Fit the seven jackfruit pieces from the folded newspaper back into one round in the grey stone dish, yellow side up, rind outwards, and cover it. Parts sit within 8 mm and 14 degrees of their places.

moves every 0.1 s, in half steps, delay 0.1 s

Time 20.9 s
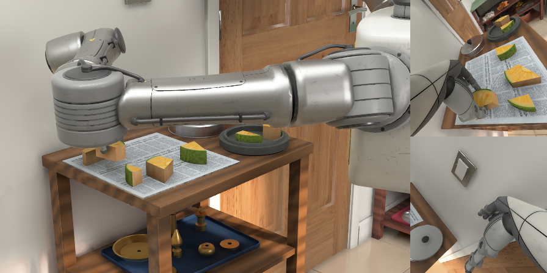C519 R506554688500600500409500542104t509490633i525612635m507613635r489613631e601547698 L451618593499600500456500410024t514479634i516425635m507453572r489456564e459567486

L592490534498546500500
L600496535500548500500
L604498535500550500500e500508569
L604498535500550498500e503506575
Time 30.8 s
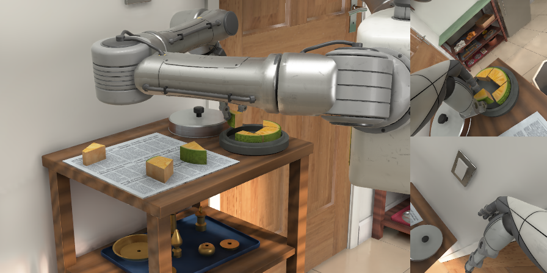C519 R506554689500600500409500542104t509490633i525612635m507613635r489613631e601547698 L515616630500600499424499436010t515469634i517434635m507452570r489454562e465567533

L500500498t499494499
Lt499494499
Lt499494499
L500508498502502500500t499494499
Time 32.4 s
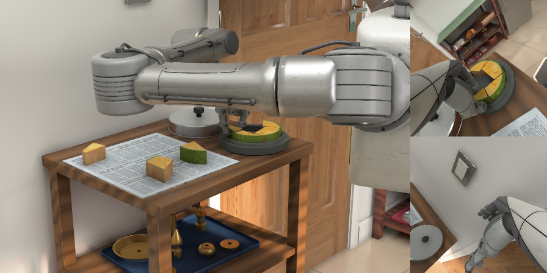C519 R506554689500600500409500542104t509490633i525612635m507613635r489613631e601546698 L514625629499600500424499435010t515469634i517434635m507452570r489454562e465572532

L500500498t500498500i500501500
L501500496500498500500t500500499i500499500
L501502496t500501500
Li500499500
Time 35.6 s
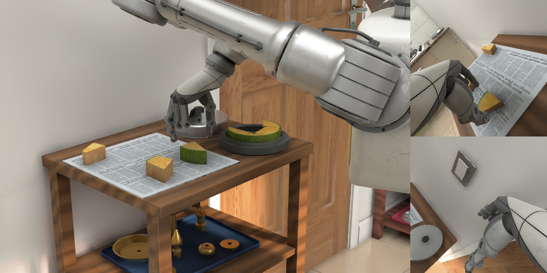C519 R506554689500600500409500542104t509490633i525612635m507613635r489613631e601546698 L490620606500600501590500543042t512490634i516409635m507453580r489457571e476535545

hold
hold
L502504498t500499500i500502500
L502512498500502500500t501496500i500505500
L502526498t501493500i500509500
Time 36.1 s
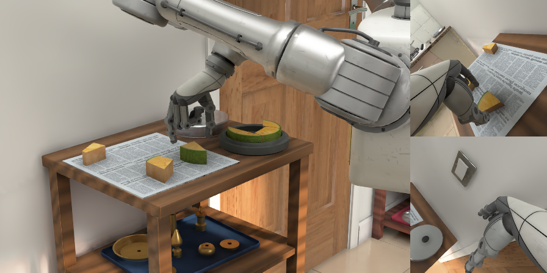C519 R506554689500600500409500542104t509490633i525612635m507613635r489613631e601546698 L490621606500600500590500544041t512489634i516410635m507453580r489457571e476536546

L501534496500502500500t502490500i500510500
L500530498t501491500i500511500
L502518498t501493500i500511500
L503508496t501493500i500505500
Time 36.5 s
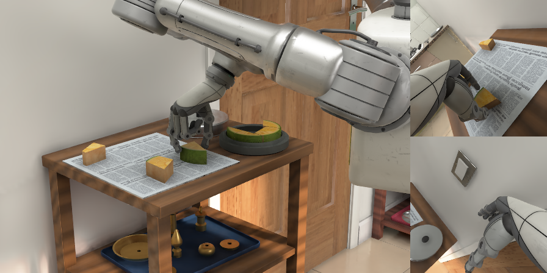C519 R506554689500600500409500542104t509490633i525612635m507613635r489613631e601546698 L490627606500600500590500543026t514480634i516421635m507453580r489457571e475540547

Lt499503500i500501500
Lt500498499i501505499m500500499r500500499
Lt500496499i501508498m500500497r500500497
L500498498t500495499m500500496
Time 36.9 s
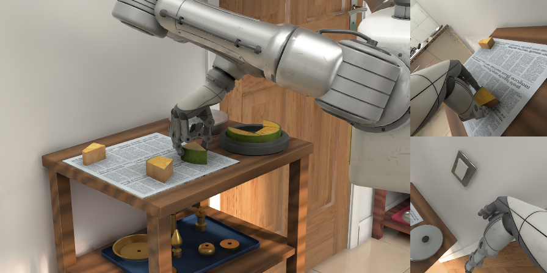C519 R506554689500600500409500542104t509490633i525612635m507613635r489613631e601546698 L490628606500600500590500543023t514479634i517426635m507453579r489457571e475541547

L500492498t500493499i500507499r500500497
L500480498t500493499m500500497r500500497
L502464500500502500500m500500497r500500497
L506442503500508500500t500492499i501507498m500500497r500500497
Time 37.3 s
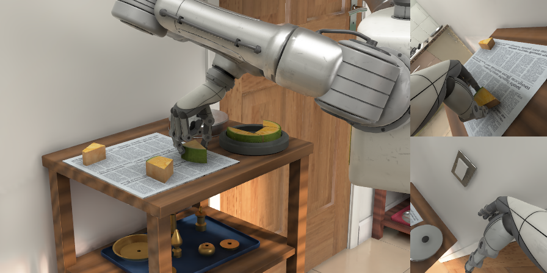C519 R506554689500600500409500542104t509490633i525612635m507613635r489613631e601546698 L490626606500600500590500543021t514478634i516428635m507453575r489457566e476538546

L513428508498520500500t500492499m500500497r500499497
L523444520500542500500
L534474531500564500500t500493499i501506499m500499498r500499498
L539494538500576500500e500496498
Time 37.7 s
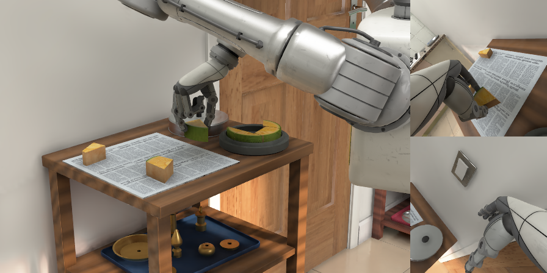C519 R506554688500600500409500542104t509490633i525612635m507613635r489613631e601546698 L494615610500600500598500522021t514478634i516428635m507453571r489456563e477532544

L543498541500580500500t500493499m500499499r500498499
L543498541502582500500
L543498541502582498500
L543500541502582498500e486514484
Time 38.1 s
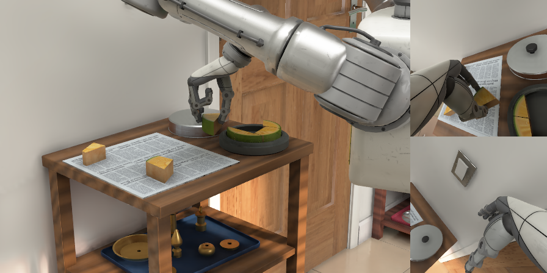C519 R506554689500600500409500542104t509490633i525612635m507613635r489613631e601546698 L501614618499600499596500472022t514478634i516428635m507452570r489454562e476532543

L543500541502582498500e486514484
L545500541502582498500e484518484
L543498541502582498500
L543498541500582498500
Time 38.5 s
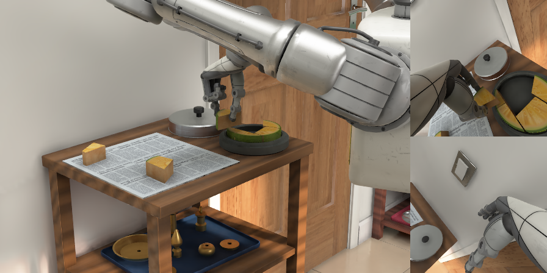C519 R506554689500600500409500542104t509490633i525612635m507613635r489613631e601546698 L511614628499600499558500418022t514478634i516428635m507452570r489454562e473535540

L541498540500580498500e494512497
L542498543503582496500e503502507
L543500541503582496500e514490518
L541500540500578498500
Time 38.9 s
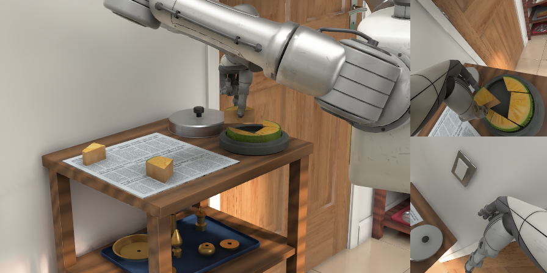C519 R506554689500600500409500542104t509490633i525612635m507613635r489613631e601546698 L520614637499600499502499400022t514478634i516428635m507452570r489454562e474534542

L537502536500570498500
L527502526503550496500
L516504514503528496500e519494523
L505504505502512498500e510500514
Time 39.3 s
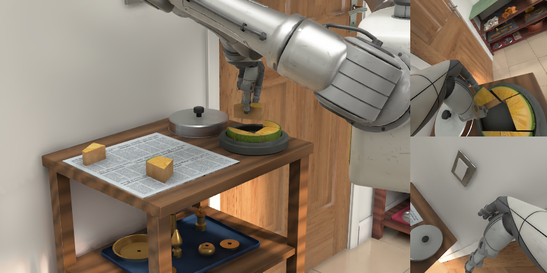C519 R506554689500600500409500542104t509490633i525612635m507613635r489613631e601546698 L526615644499600499461499408022t514478634i516428635m507452570r489454562e480529548

hold
Lt500493499
Lt500493499
Lt500493499
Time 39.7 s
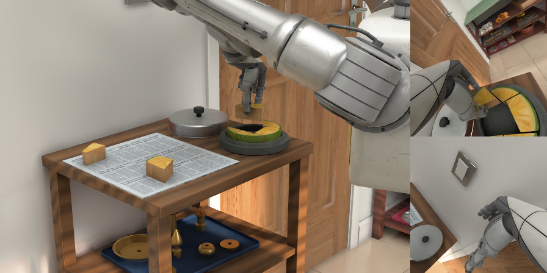C519 R506554688500600500409500541104t509490633i525612635m507613635r489613631e601546698 L527616645500600500456500410022t514478634i516428635m507452570r489454562e481529549

L500510500502496500500t500493499
L500520500504492501500t500493499
L502526498t500493499
L503526496t500493499e497522510
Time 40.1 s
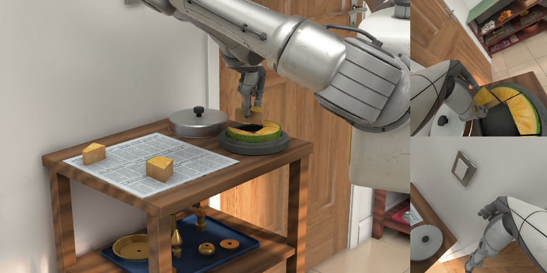C519 R506554689500600500409500542104t509490633i525612635m507613635r489613631e601546698 L526620645500600501460501409022t514478634i516428635m507452570r489454562e480533549

L505524497t500493499
L504520499t500493499
L502516498500502500500t500493499
L502512500t500493499
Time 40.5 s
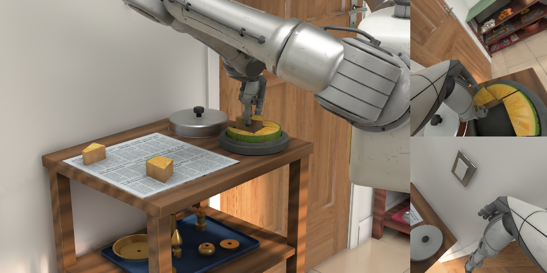C519 R506554689500600500409500542104t509490633i525612635m507613635r489613631e601546698 L527624645500600501459501409022t514478634i516428635m507452570r489454562e479536551

Lt500493499
Lt500493499
Lt500493499
L501498496t500493499
L501498496500502502500t500495499i501505499
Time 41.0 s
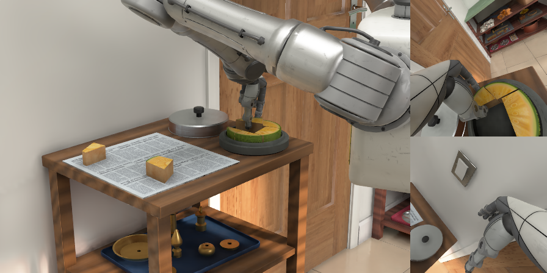C519 R506554689500600500409500542104t509490633i525612635m507613635r489613631e601546698 L527625646500600501459501409022t514478634i516428635m507452570r489454562e479537551

L500500498t500498500i500502500
Lt500501500i500499500
L500502498
Lt500501500i500499500
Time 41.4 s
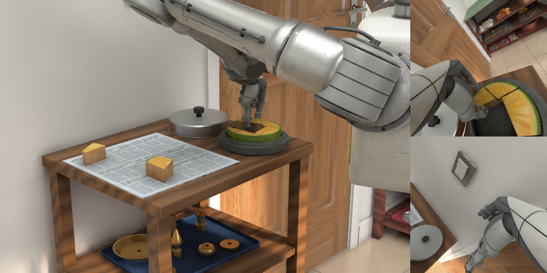C519 R506554689500600500409500542104t509490633i525612635m507613635r489613631e601546698 L527626646499600501458500409023t514479634i516426636m507452570r489454562e480536552

L503498496t500501500i500499500
L503490496t500503500i500497500
L501478496t499506500i500492500m500501503r500501503
L497468492500496500500t499508500i500488500m500501506r500501505
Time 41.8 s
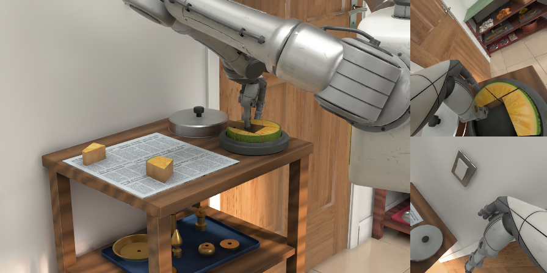C519 R506554689500600500409500542104t509490633i525612635m507613635r489613631e601546698 L527624645499600501458500409028t513482634i516423636m507452571r489454562e480535551

L483460477500484500500t498510500i500487500m499500507r500501506
L466458459502472500500t498511500i500488500m499500506r500501505
L447472436502458498500t498511500i500489500r500502504
L433490419500446498500i500492500m500500503r500501503
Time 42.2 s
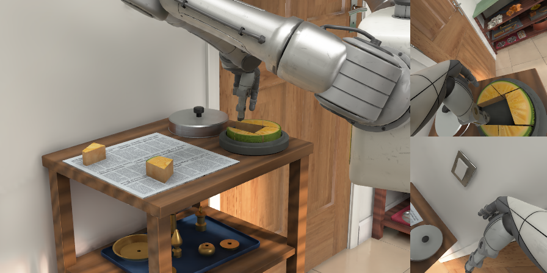C519 R506554689500600500409500541104t509490633i525612635m507613635r489613631e601546698 L520617638499600501476501403049t511495634i516406636m506453579r489456569e473534540

L428498415498442500500t500503500e454526414
L426500414498440500500t500499500m500500501r500500501e463518418
L426500414500440500500e471512419
L424500412500440500500
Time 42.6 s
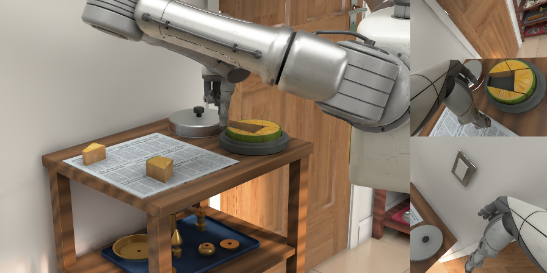C519 R506554689500600500409500541104t509490633i525612635m507613635r489613631e601546698 L506616622500600501514501401054t511498634i516402636m507453580r489456571e466538526

L424502412498440500500
L424500412498440500500
L424500412498438502500e493492436
L426502414496440501500
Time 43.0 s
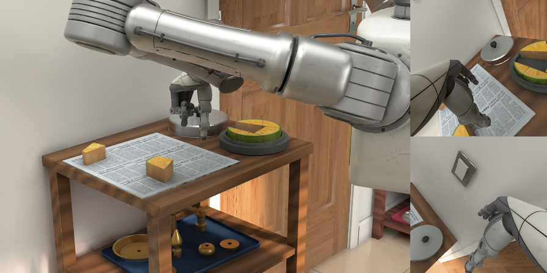C519 R506554688500600500409500541104t509490633i525612635m507613635r489613631e601546698 L490616604500600502555502416053t511497634i516402636m506453580r489457571e462541508

L429506417496442499500
L434514424498448500500
L454518445498462502500
L474520468498478502500e499506494
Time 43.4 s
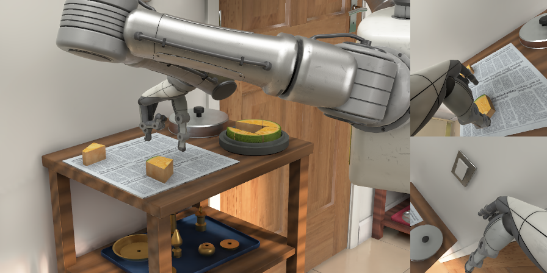C519 R506554688500600500409500542104t509490633i525612635m507613635r489613631e601546698 L475619587500600501584501446053t511497634i516402636m506453580r489457571e461541494

L490514484e500502502
Le500502502
L501500496498500500500
L500498498
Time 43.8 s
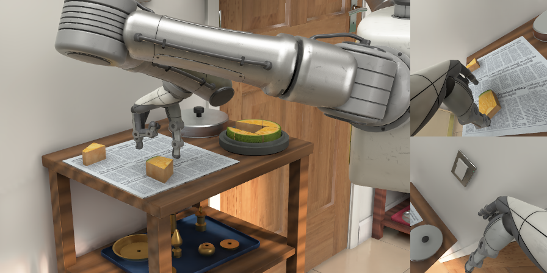C519 R506554689500600500409500542104t509490633i525612635m507613635r489613631e602546698 L474620586499600501586501449053t511497634i516402636m506453580r489457571e461541494

hold
L500500498
L502506498t501496500i500504500
L502512498500498500500t501493500i500507500
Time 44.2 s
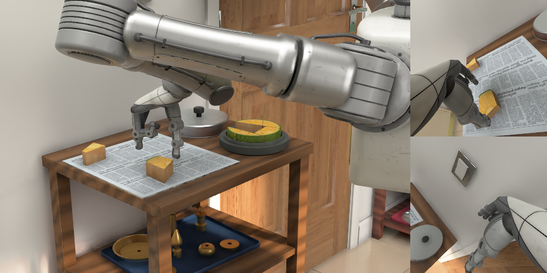C519 R506554689500600500409500542104t509490633i525612635m507613635r489613631e601546698 L474621586500600500586500449052t511496634i516403636m506453580r489457571e461542495

L502526498t502490500i500510500
L502536498t502490500i500511500
L500530498t502490500i500511500
L501520496t502491500i500511500
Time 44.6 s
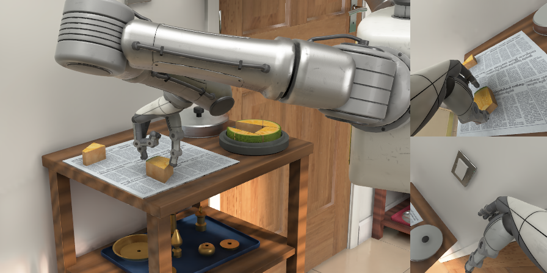C519 R506554689500600500409500542104t509490633i525612635m507613635r489613631e601546698 L474627586500600500587500450034t513484634i516416636m506453580r489457571e460547496

Lt501497500i500501500
Lt499500500i500504499m500500499r500500499
Lt500497499i501508498m500500496r500500497
Lt500497499i501508499
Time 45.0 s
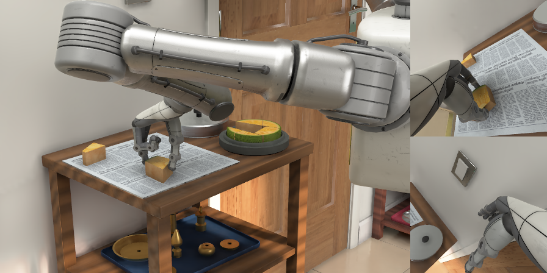C519 R506554689500600500409500542104t509490633i525612635m507613635r489613631e601546698 L474628586500600500586500450032t513484634i516419635m507453579r489457570e460548496

Lt500493499i500507499m500500497r500500497
L502496498t500492500i500506500m500500497r500500497
L502486498t500492500m500500497r500500497
L502470498t500493499m500500497r500500497
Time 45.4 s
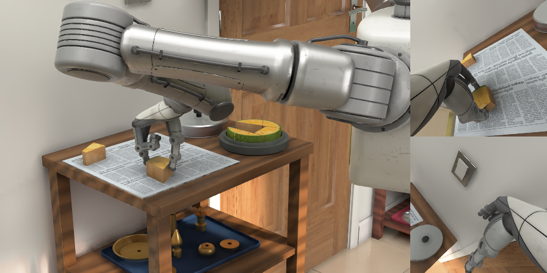C519 R506554689500600500409500542104t509490633i525612635m507613635r489613631e601546698 L474628586500600500587500450031t513484634i516419635m507453575r489456567e460548496

L506444503t500494499i501507499m500500497r500499497e510456499
L514428512500498500500t500494499m500500497e514442512
L534442533t500494500m500499497r500499498e513454546
L552466556500496500500t500493499r500499498e511472580
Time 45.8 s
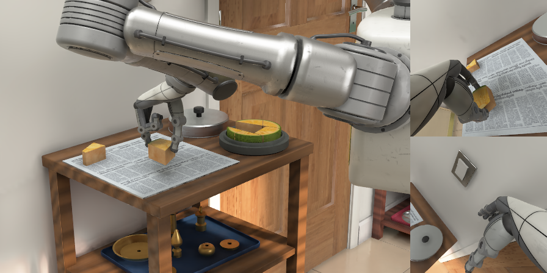C519 R506554688500600500409500542104t509490633i525612635m507613635r489613631e601546698 L476617588500600500587500451031t513483634i516420635m507453571r489456563e462540496

L563486570500494500500t500493499r500499499e513486605
L570494575t500493499e520494614
L574498575500496500500t500493499e526498615
L574498575500496500500t500493499e534502614
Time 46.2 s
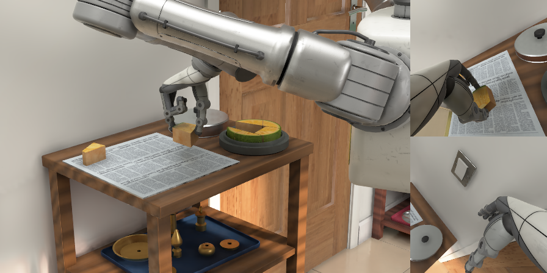C519 R506554689500600500409500542104t509490633i525612635m507613635r489613631e601546698 L489614603500600500588500453031t513483634i516420635m507452569r489455562e465536516

L572498575500496500500t500493499e539500607
L572496577502496500500t500494500
L574498575502494500500t500494500
L572498575t500493500
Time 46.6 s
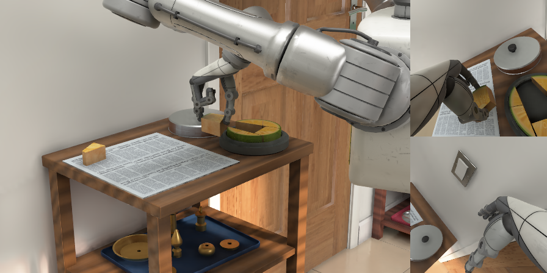C519 R506554689500600500409500542104t509490633i525612635m507613635r489613631e601546698 L506614622500600500590500457032t513484634i516420635m507452569r489455562e475536545

L569500571502496500500t500493499
L560502561502496500500t500493499e554508573
L542504543t500493499
L523504524t500493499
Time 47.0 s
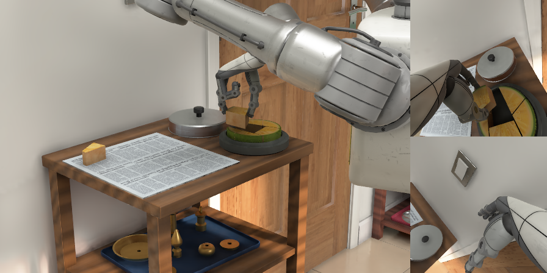C519 R506554689500600500409500542104t509490633i525612635m507613635r489613631e601546698 L518615635500600499591500460031t513483634i516420635m507452569r489455562e486537560

L509502505t500493499
L502500498t500494499
Lt500494499
Lt500493499
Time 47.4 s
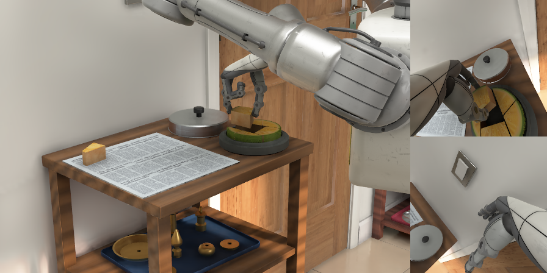C519 R506554688500600500409500541104t509490633i525612635m507613635r489613631e601546698 L519616636500600500591500459031t513483634i516420635m507452569r489455562e487538561

L502500498500498500500t500493500
L503506496500496502500t500493500
L501514496499494506500t500493500
L498520500499494506500t500493499
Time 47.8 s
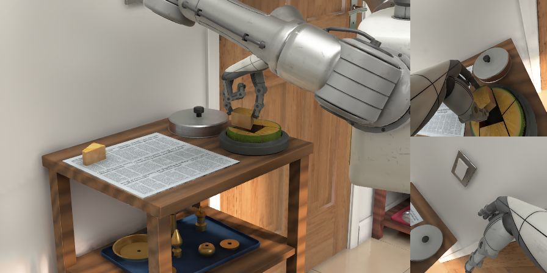C519 R506554689500600500409500542104t509490633i525612635m507613635r489613631e601546698 L519617636499600500592501461031t513483634i516420635m507452569r489455562e487538562

L496522501t500493499
L494520501t500493499
L496518501t500494499
L498516500t500494499
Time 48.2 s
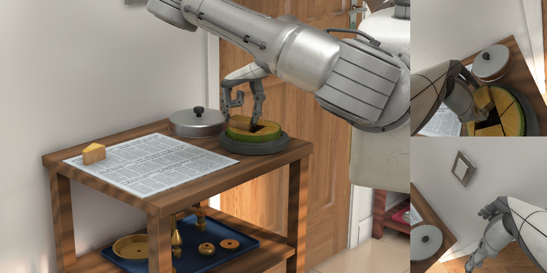C519 R506554689500600500409500542104t509490633i525612635m507613635r489613631e601546698 L518622637497600499593503463031t513483634i516420635m507452569r489455562e488542564

L498514500t500493499
L498510500t500493499
L500506498t500493499
L500502498t499494499
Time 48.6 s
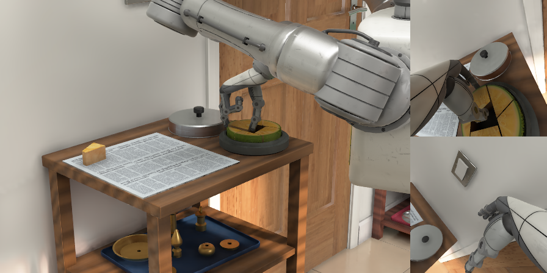C519 R506554689500600500409500542104t509490633i525612635m507613635r489613631e601546698 L518625637497600499593503463031t513483634i516420635m507452569r489455562e488544565

Lt499494500
Lt499493500
Lt500493500
L501498496t500495499i501505499
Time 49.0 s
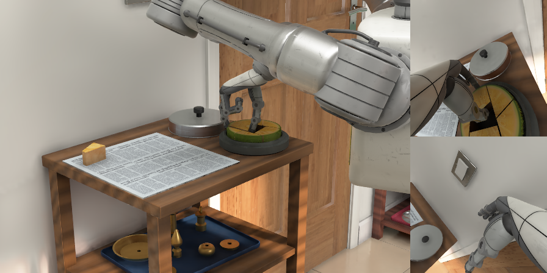C519 R506554689500600500409500542104t509490633i525612635m507613635r489613631e601546698 L518625637497600499593503463031t513484634i517420635m507452569r489455562e488544565

Lt500498500i500502500
L499500496t500501500i500499500
hold
L500500498t500501500i500499500
L500498498t500501500i500499500
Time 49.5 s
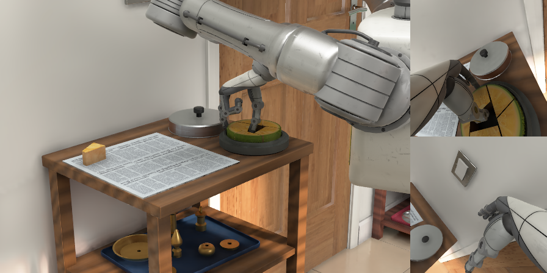C519 R506554689500600500409500542104t509490633i525612635m507613635r489613631e601546698 L517626637497600499593503463034t513485634i516418635m507452569r489455562e488544564

L500492498t500503500i500497500
L502480498t499506500i500492500m500501503r500501503
L502470498t499508500i500489500m500501506r500501505
L502464498t499510500i500488500m500500507r500501506e501478494
